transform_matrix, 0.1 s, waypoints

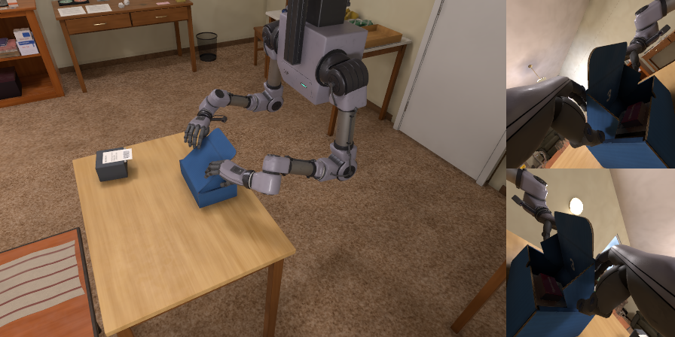R 443 -115 879, 45 53 -72, 39 61 69, 49, tips 16 15 124, 23 80 125, 5 78 125, -14 78 121, -35 78 109. L 445 93 878, 45 -53 -72, -38 61 -69, 49, tips 16 -15 125, 23 -80 125, 5 -78 126, -14 -78 122, -35 -78 110. Base. Camera 763 985 1702, -35 -68 -64, -89 45 2
right matrix: -0.805 0.385 0.450 0.443 0.589 0.609 0.532 -0.115 -0.069 0.693 -0.717 0.879; gripper: 0.049; thumb: 0.016 0.015 0.124; index: 0.023 0.080 0.125; middle: 0.005 0.078 0.125; ring: -0.014 0.078 0.121; little: -0.035 0.078 0.109
left matrix: -0.805 -0.384 0.452 0.445 -0.589 0.610 -0.530 0.093 -0.072 -0.693 -0.718 0.878; gripper: 0.049; thumb: 0.016 -0.015 0.125; index: 0.023 -0.080 0.125; middle: 0.005 -0.078 0.126; ring: -0.014 -0.078 0.122; little: -0.035 -0.078 0.110
base: 0.000 0.000 0.000

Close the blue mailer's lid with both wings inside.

right matrix: -0.862 0.356 0.360 0.434 0.494 0.748 0.443 -0.124 -0.112 0.560 -0.821 0.870; gripper: 0.050; thumb: 0.015 0.015 0.124; index: 0.023 0.079 0.125; middle: 0.005 0.079 0.125; ring: -0.013 0.078 0.121; little: -0.035 0.079 0.109
left matrix: -0.863 -0.361 0.353 0.436 -0.494 0.748 -0.443 0.101 -0.104 -0.556 -0.824 0.869; thumb: 0.015 -0.015 0.125; index: 0.024 -0.079 0.126; ring: -0.013 -0.079 0.122; little: -0.035 -0.079 0.110
